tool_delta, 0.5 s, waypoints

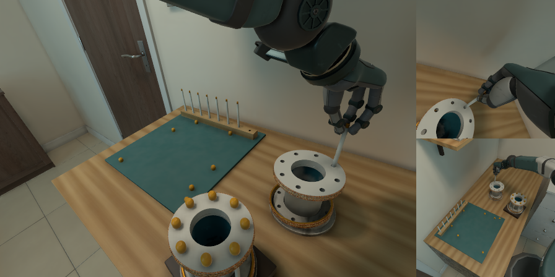R 210 216 310, 12 99 7, 96 -13 25, 0, tips 16 37 124, 21 52 125, 4 53 125. Base. Camera 425, -7 57 82, 99 13 0

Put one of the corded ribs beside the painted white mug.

R502505461500500500499t500501499i500499500m500499500 B500500500
